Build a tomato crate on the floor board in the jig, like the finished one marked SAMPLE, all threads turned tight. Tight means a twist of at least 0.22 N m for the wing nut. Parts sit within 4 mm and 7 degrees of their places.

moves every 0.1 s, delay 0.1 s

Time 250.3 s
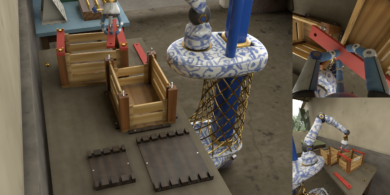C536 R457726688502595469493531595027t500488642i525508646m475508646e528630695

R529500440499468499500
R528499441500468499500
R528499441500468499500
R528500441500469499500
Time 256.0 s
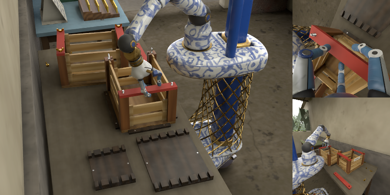C536 R504742593538592511411539476062t500461647i534519646m466520647e523654649

R499476517499512501500
R498481533499522501500e515465531
R496487551500524501500
R496493562500520501500
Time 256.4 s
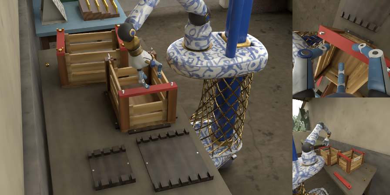C536 R504733600538592503408538491065t500459647i535520646m465521647e527644657

R496497567501516500500
R496498568501513500500
R495499567501511500500
R495499568501510500500
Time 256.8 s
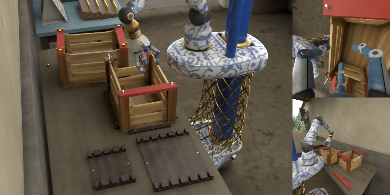C536 R502731627536593493408537516065t500459647i535520646m465521647e534631675

R495499568501509500500
R495500568501510500500
R496502568501512500500
R496504568502514501500
